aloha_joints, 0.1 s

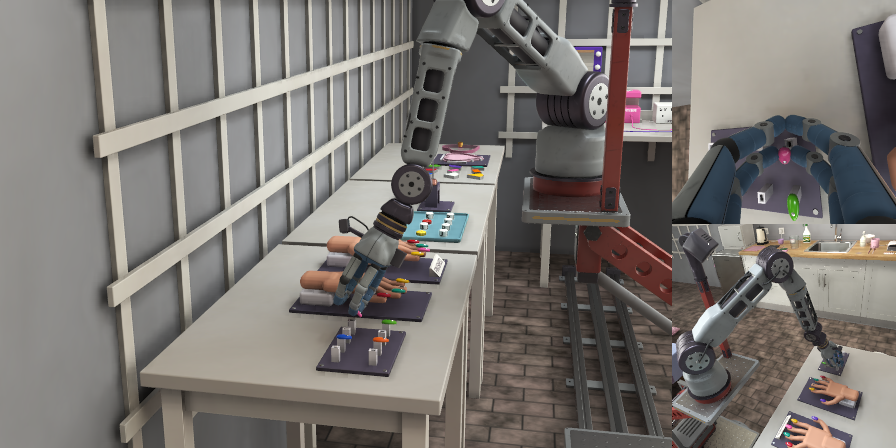R joints -53 51 112 49 -16 100, 642 463 67, 44 24 -87, -6 -96 -29, 0, tips 18 -5 146, 18 8 146, -18 13 147, -18 -13 147. Torso joints 500. Camera 324 1876 606, 23 -94 -26, -97 -23 -2
[-0.933, 0.895, 1.956, 0.851, -0.284, 1.745, 0.00, 0.018, -0.005, 0.146, 0.018, 0.008, 0.146, -0.018, 0.013, 0.147, -0.018, -0.013, 0.147, 0.500]

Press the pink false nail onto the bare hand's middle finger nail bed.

[-0.866, 0.891, 1.896, 0.918, -0.070, 1.648, 0.00, 0.018, -0.003, 0.145, 0.018, 0.005, 0.145, -0.018, 0.007, 0.145, -0.018, -0.007, 0.145, 0.500]
